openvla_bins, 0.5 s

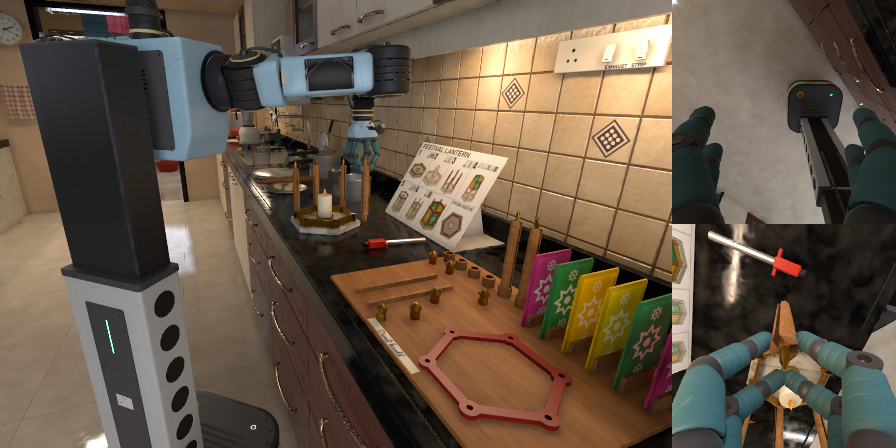R 77 -170 1082, 1 95 31, -81 19 -56, 16, tips 18 -16 130, 19 16 130, -19 6 127, -19 -6 127. L -528 -354 1196, -1 95 32, 94 11 -31, 112, tips 19 66 131, 19 -66 131, -19 -66 131, -19 66 131. Base. Camera 415, 1 -95 -32

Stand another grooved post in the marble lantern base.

112 105 199 128 95 119 1 128 128 128 128 128 128 128 128 128 128 128 128 127 128 128 128 128 128 255 128 128 128 128 128 128 128 128 128 128 128 128 128 128 128
